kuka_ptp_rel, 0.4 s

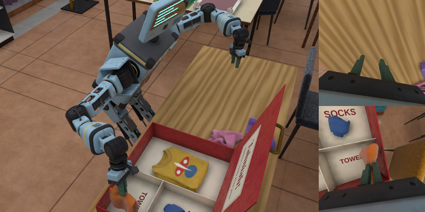R joints 139 100 -96 83 -106 86 -20, 370 -758 977, 23 -27 -94, 0 -96 27, 8. L joints 142 55 -111 96 -77 87 83, 528 344 972, 1 0 -100, 71 -71 0, 43. Torso joints 384. Base. Camera 793 -1297 2056, -32 67 -67, 90 44 0

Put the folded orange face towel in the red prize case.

R: PTP_REL {A1 -3.00, A2 -0.80, A3 -2.33, A4 -5.04, A5 -0.43, A6 -7.13, A7 -2.91}
R: GRIP(4.2)
